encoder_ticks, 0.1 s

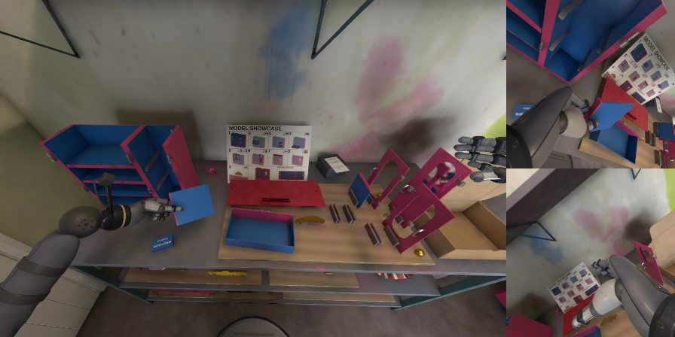R joints 0 49 65 136 -90 88 -98, 366 -368 1311, 52 78 -33, 82 -57 -4, 96, tips 15 -12 123, 21 106 124, 4 106 125, -13 107 122, -28 104 102. L joints -16 50 13 124 76 -58 78, 443 251 1026, 15 -92 -36, -77 -33 54, 0, tips 16 -39 124, 23 -52 126, 9 -52 124, -10 -43 56, -22 -42 51. Torso joints 776. Base. Camera 134 2 1493, 73 2 -68, 3 -100 0
2044,2602,2792,3598,1028,3051,930,96,15,-12,123,21,106,124,4,106,125,-13,107,122,-28,104,102,1872,2614,2196,3459,2917,1389,2939,0,16,-39,124,23,-52,126,9,-52,124,-10,-43,56,-22,-42,51,776,0,0,2048

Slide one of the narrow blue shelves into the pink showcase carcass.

2044,2601,2793,3598,1029,3051,931,96,15,-12,123,21,106,124,4,106,125,-13,107,122,-28,104,102,1809,2587,2250,3448,2949,1400,2935,0,21,-74,105,19,-32,116,5,-39,116,-10,-42,56,-21,-41,52,776,0,0,2048
